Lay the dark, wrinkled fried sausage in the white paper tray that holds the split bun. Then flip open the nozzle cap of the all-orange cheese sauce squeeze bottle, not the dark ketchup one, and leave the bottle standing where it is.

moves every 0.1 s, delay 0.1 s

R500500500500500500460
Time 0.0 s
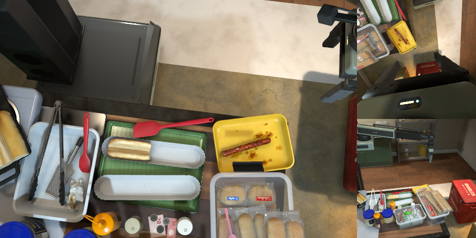C577 R579672315500600500513500599110e558605327

R499500499500502499460
R498500498500506498460
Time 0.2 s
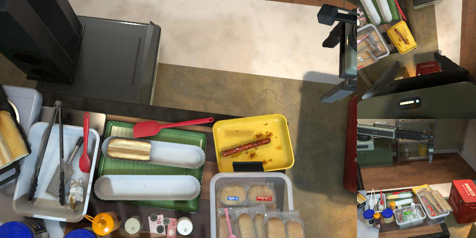C577 R579672315500600500513500599110e558605327

R497500496501512497500
R495499495502517496460
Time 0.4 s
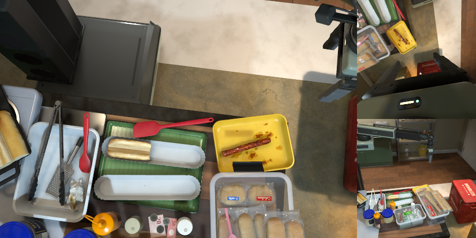C577 R578672314502600500519500598089e556605327

R494499493502522495468
R493499492503527494500
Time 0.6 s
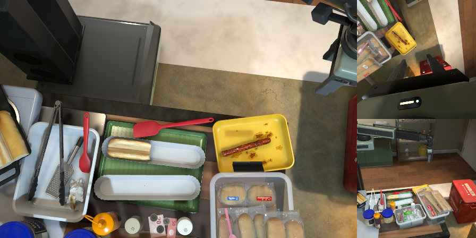C577 R577672313505600501533497594050e554605325

R492498490504530493500
R491497490504531492500
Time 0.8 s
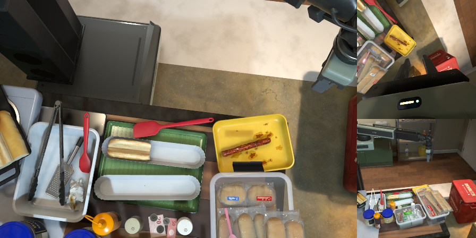C577 R576671311510599502553493585042e549605324

R491497490505531493500
R491496490506531493500
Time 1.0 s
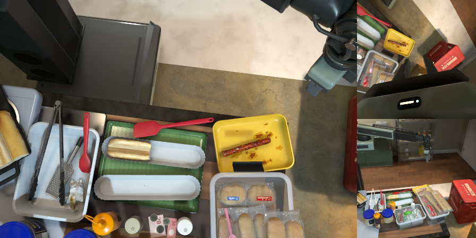C577 R574671309517599502570487570042e544605322

R492496490506531493500
R491495490507530493500
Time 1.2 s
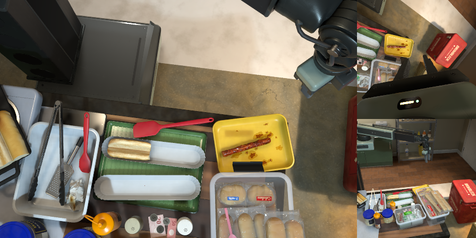C577 R572670306522597502584480551042e538605320

R491495491508530492500
R491494490508530492500
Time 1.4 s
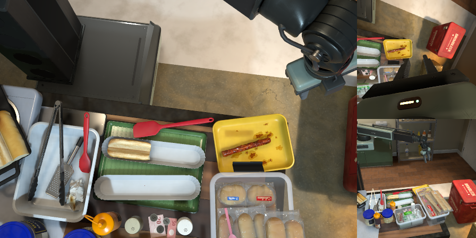C577 R570669304528596502592473529042e533605319

R491494489509530493500
R491493490510530493500
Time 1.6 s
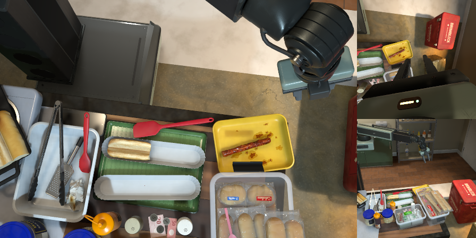C577 R568668302534594501594466506042e527605318

R490493490510530492500
R490492490510530492500
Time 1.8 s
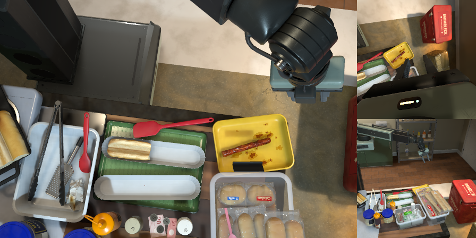C577 R566666300539592500590462481042e523605317

R490492489511529492500
R490492489512529492500
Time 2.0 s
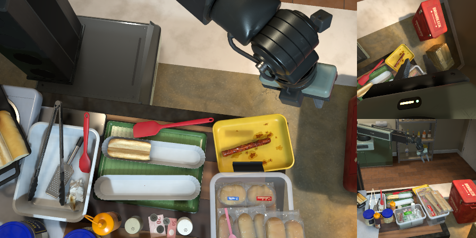C577 R564665298544590497581459459042e517605316

R489491489513529491500
R489491490513528491500
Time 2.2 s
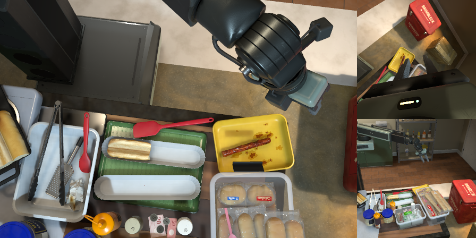C577 R561663295549587495567459438042e512605316

R488491490514527491500
R488490489514527491500
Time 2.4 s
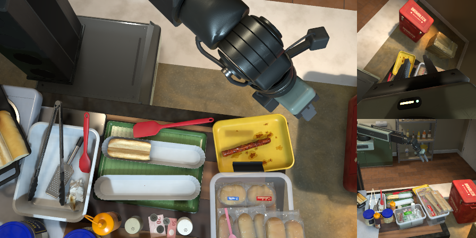C577 R559661293554584493550462422042e507605315

R488490489514527491500
R488490490514526491500
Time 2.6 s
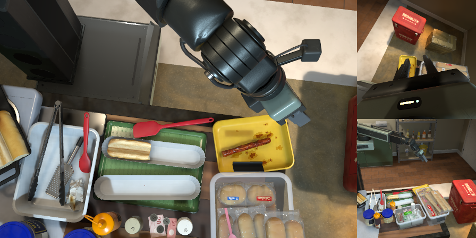C577 R556659290558581491530469410042e502605315

R489491491513523491500
R490492492511519492500
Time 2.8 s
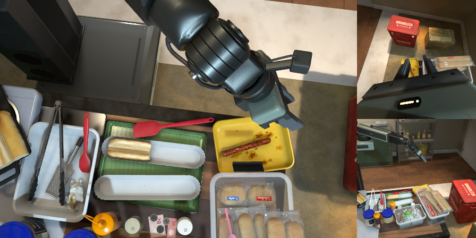C577 R554657288561578488510477403042e498605315

R493494494508515494500
R495496496506510496500
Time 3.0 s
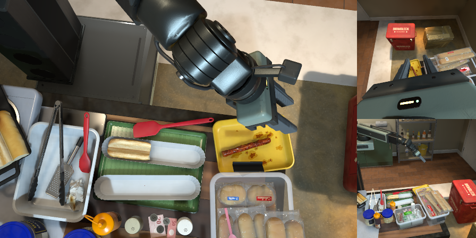C577 R552655287564576486496485401042e494605316

R497497498504505497500
R499499499501502499500
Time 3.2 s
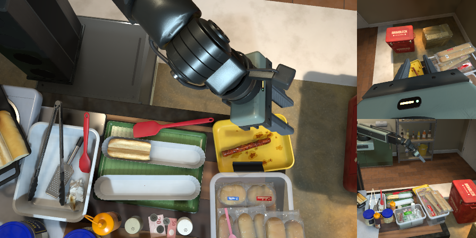C577 R551655286565574485489489401042e492605316

R500500500
hold
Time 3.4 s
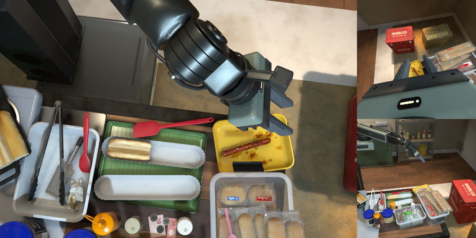C577 R551654286565574484488490401042e491605316

hold
hold
R500503500e500503500
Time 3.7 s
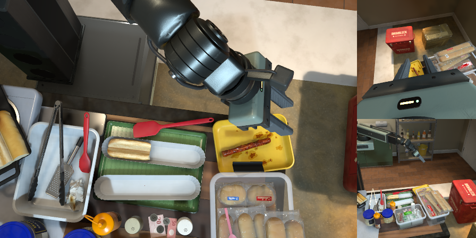C577 R551654286565574484488489401042e492605316

R500507500e500507500
R500510500e500511500
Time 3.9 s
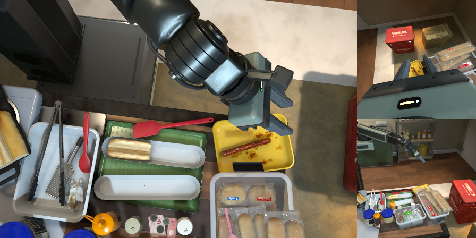C577 R551655286565574484488489401042e492605316

R500513500e500513500
R500517500e500517500
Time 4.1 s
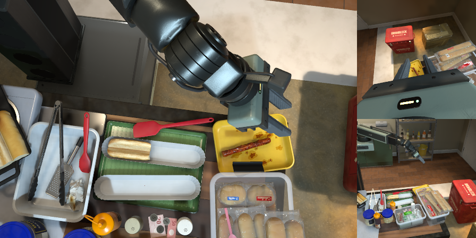C577 R551658286565574484488489401042e492607316

R500520500e500520500
R500522500e501521499
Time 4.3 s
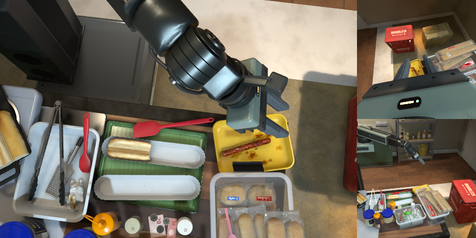C577 R551662286565574484488489401042e492611316

R500525500e502522499
R500528500e503522498
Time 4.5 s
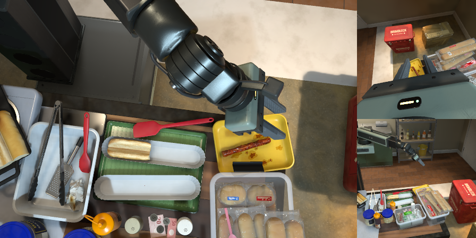C577 R551667286565574484488489401042e492616316

R500528500e503522499
R500526500e501522499
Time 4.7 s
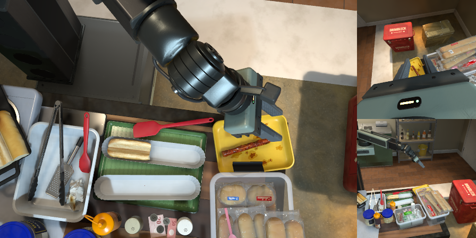C577 R551672286564575484488489401042e492621316

R500526500e501522499
R500525500e500522500
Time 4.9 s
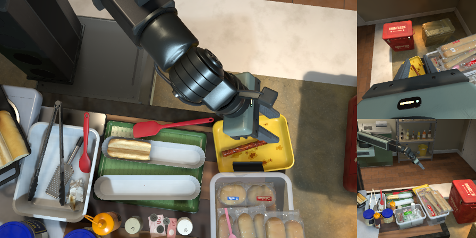C577 R551677286564576484488490401042e492626316

R500524500e499522500
R499525500e500522499
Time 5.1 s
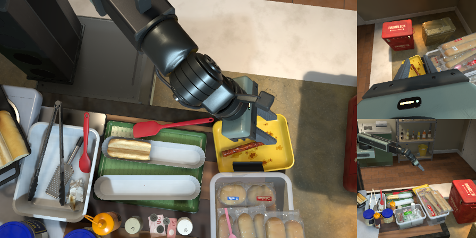C577 R551682286564576484488490401042e493631316

R499526500e501522499
R500526500e501522499
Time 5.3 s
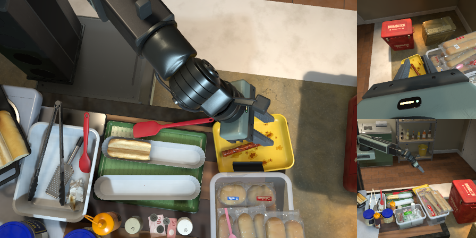C577 R551687286564576484488489401042e492636316

R500525500e501522499
R500525500e501522499
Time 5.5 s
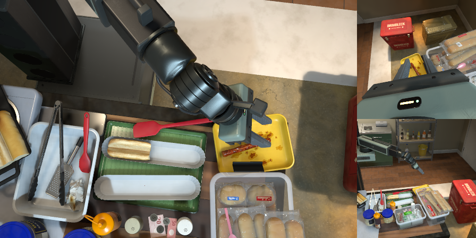C577 R551693286564576484488490401042e492641316

R500524500e500522500
R500525500e500522500
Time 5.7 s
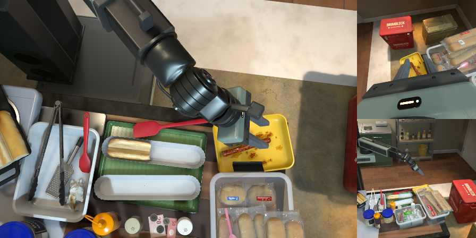C577 R551697286564576484488489401042e492646316

R500525500e501522499
R500526500e501522499
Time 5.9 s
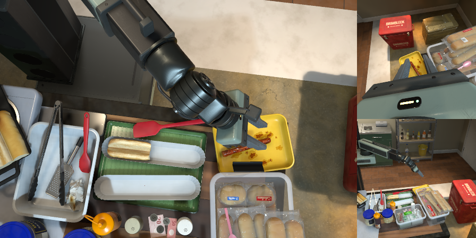C577 R551702286564575484488489401042e492651316

R500526500e501522499
R500524500e500522500
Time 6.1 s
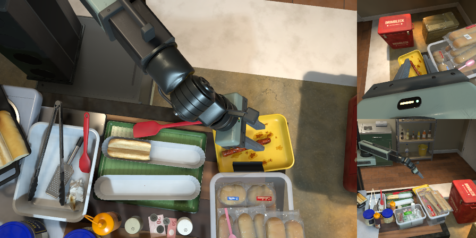C577 R551708286564576484488490401042e492656316

R500524500e500522500
R500525500e500522500
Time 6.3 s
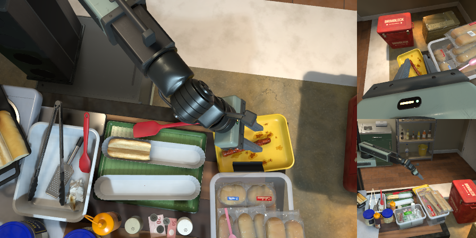C577 R551712286564575484488489401042e492661316

R500525500e501522499
R500525500e500522500
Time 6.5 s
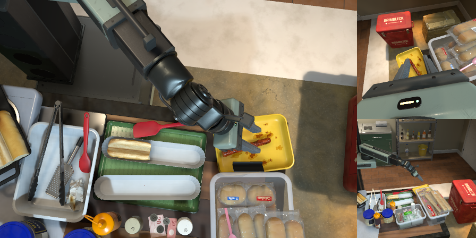C577 R551717286564575484488489401042e492666316

R500526500e501522499
R500525500e501522499
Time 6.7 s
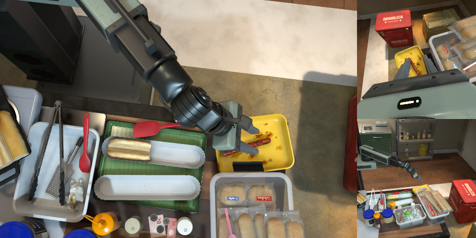C577 R551722286564575484488489401042e492671316

R500526500e501522500
R500524500e500522500
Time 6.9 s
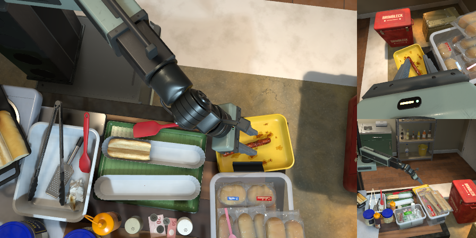C577 R551727286564575484488489401042e492676316

R500525500e500522500
R500525500e500522500
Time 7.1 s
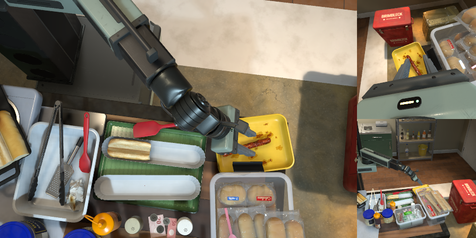C577 R551732286564575484488489401042e492681316

R500525500e501522499
R500524500e500522500
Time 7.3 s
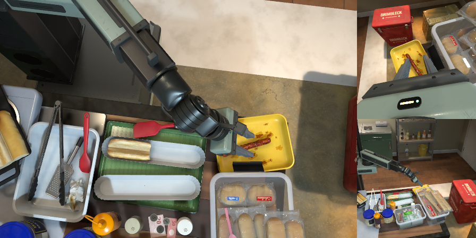C577 R551737286564575484488489401042e492686316

R500525500e500522500
R500525500e500522499
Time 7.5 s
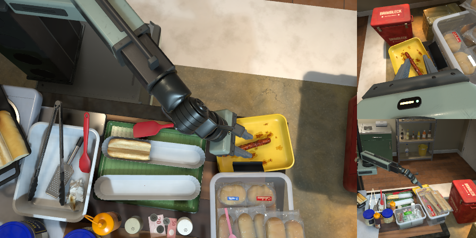C577 R551742286564575484488489401042e492691316

R500523500e499522500
R500520500e497522501
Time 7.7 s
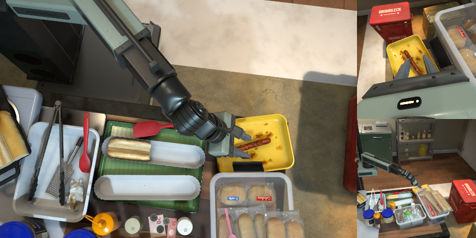C577 R551747286564575484488489401042e492696316

R500516500e497518501
R500511500e499513500
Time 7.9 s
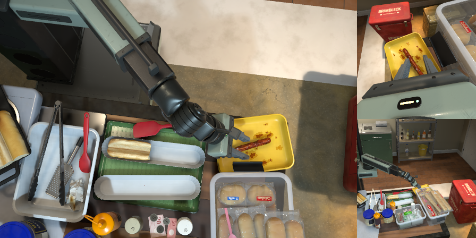C577 R551752286565574484488489401042e492701316

R500507500e500507500
R500504500e500504500
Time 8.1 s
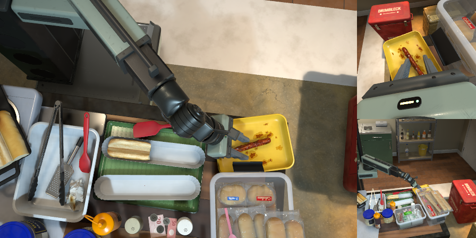C577 R551754286565574484488489401042e492703316

hold
hold
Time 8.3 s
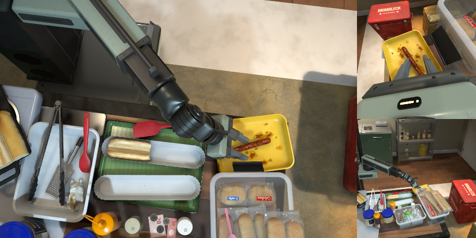C577 R551754286565574484488489401042e492705316

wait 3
R505500504
R511500507
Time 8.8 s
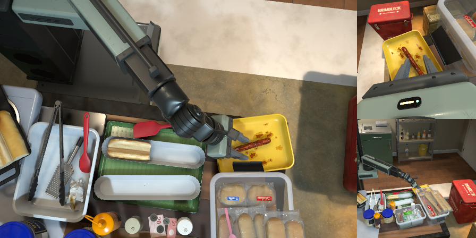C577 R551754286565574484488489401042e492704316

R513500507
R511499506500500499500
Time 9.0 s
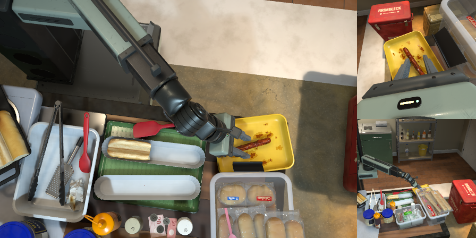C577 R553754288565574484488489401042e494704317

R506499505
R502500502
